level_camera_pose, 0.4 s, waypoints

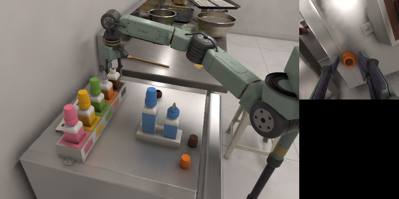R -136 513 889, 0 100 0, -67 0 -74, 49. Base. Camera 538, 3 58 81, 100 -5 0
R466628472500600500433500426049 B500500500

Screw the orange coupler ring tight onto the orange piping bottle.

R466629472
